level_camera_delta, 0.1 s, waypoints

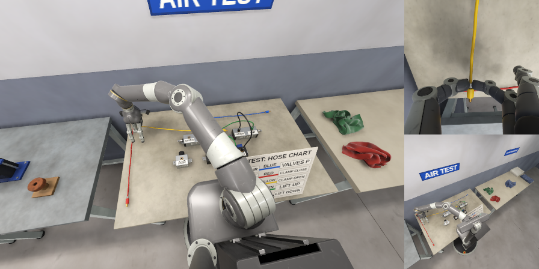R -404 778 559, 0 100 -1, 5 -1 -100, 2, tips 0 -16 158, 30 98 175, 0 10 160, -30 95 176. Base. Camera 848, 0 84 54, 100 0 0

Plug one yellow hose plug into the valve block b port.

R448497487501504500498t500507496i500499500m500491495r500499501 B500500500
